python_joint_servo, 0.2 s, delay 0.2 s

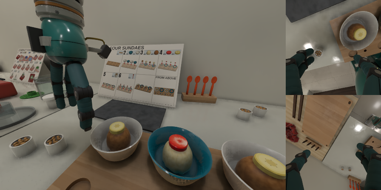R joints 62 135 -38 114 -62 89 70, 271 -503 347, 20 -17 -97, -47 85 -25, 112, tips 0 -65 145, 12 64 147, -12 63 147. L joints 94 76 -83 129 -77 82 -42, 319 218 119, -12 3 -99, -39 -92 2, 97, tips 0 59 146, 12 -55 146, -12 -55 146. Torso joints 487. Base. Head 19 22. Camera 196 31 221, 88 31 -37, 33 -94 0
right.servo_j([1.083, 2.354, -0.663, 1.988, -1.080, 1.559, 1.227])
right.gripper.move(0.112)
right.move_thumb(0.000, -0.065, 0.145)
right.move_index(0.012, 0.064, 0.147)
right.move_middle(-0.012, 0.063, 0.147)
left.servo_j([1.640, 1.320, -1.449, 2.245, -1.345, 1.433, -0.737])
left.gripper.move(0.097)
left.move_thumb(0.000, 0.059, 0.146)
left.move_index(0.012, -0.055, 0.146)
left.move_middle(-0.012, -0.055, 0.146)
torso.move(0.487)
base.move(0.000, 0.000, 0.000)
head.move(0.336, 0.384)

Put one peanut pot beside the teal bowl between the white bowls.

right.servo_j([1.085, 2.356, -0.663, 1.987, -1.079, 1.559, 1.225])
right.gripper.move(0.113)
right.move_middle(-0.012, 0.064, 0.147)
left.servo_j([1.543, 1.436, -1.518, 2.196, -1.349, 1.448, -0.811])
left.gripper.move(0.069)
left.move_thumb(0.000, 0.048, 0.146)
left.move_index(0.012, -0.036, 0.147)
left.move_middle(-0.012, -0.036, 0.147)
head.move(0.335, 0.384)
